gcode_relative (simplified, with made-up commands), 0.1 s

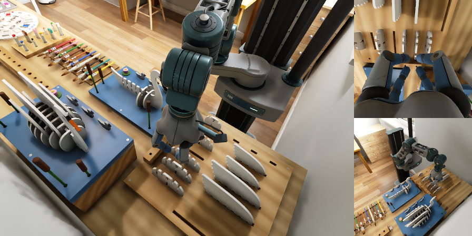R 568 -20 1012, -1 -1 -100, 75 -66 0, 30, tips 0 -24 157, 25 0 158, 0 25 158, -24 0 157. Base. Camera 802 110 1491, -52 -31 -80, -59 81 7

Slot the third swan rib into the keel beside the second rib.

G91 G1 X2.2 Y2.9 Z-9.0 A0.0 B0.0 C-0.8 S29.9
